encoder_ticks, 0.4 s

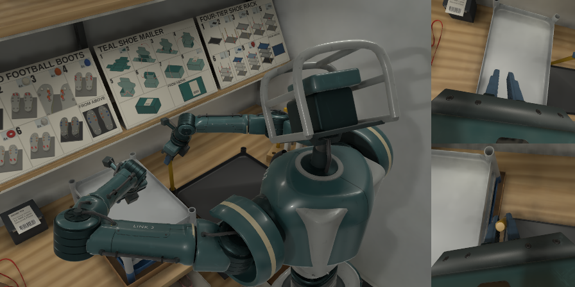R joints 74 9 -78 57 59 -66 30, 655 -29 200, 41 14 -90, 32 -95 0, 15. L joints 106 52 -119 110 62 -54 66, 543 230 260, 54 -4 -84, -7 -100 0, 18. Torso joints 506. Base. Camera -310 601 1127, 60 -53 -60, -67 -74 -1
2889,2155,1159,2697,2720,1295,2391,15,3250,2636,699,3300,2755,1433,2804,18,506,0,0,2048

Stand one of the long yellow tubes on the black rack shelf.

2879,2153,1157,2690,2715,1304,2390,0,3250,2635,699,3299,2755,1433,2804,18,506,0,0,2048
